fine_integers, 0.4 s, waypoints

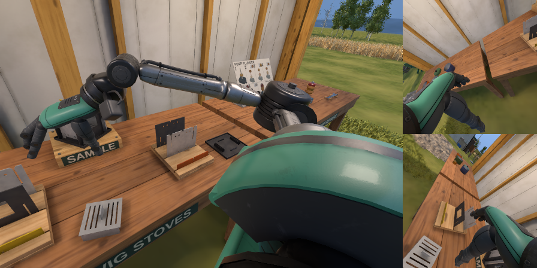R 479 -210 242, 22 6 -97, 62 76 18, 96, tips 15 -12 123, 21 106 124, 4 106 125, -13 107 122, -28 104 102. L 359 445 341, 0 0 -100, -100 -1 0, 96, tips 15 12 123, 21 -106 124, 4 -106 125, -13 -107 122, -28 -104 102. Base. Head -59 30. Camera 84 -77 510, 40 -74 -54, -85 -52 7
47933,-21047,24163,10031,27736,1941,9600,1502,-1208,12305,2110,10568,12423,396,10635,12531,-1254,10673,12161,-2815,10439,10221,35948,44456,34119,22292,-22107,-2,9600,1505,1201,12308,2110,-10567,12423,400,-10621,12530,-1254,-10690,12154,-2814,-10437,10222,0,0,0,-10283,5243

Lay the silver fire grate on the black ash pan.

45156,-22295,22753,11089,28953,1089,9600,1492,-1200,12307,2112,10562,12425,393,10631,12533,-1256,10666,12164,-2816,10434,10224,35962,44488,34127,22296,-22106,1,9600,1503,1200,12308,2111,-10567,12423,400,-10621,12530,-1254,-10690,12154,-2815,-10437,10222,-2,-8,0,-10276,5242
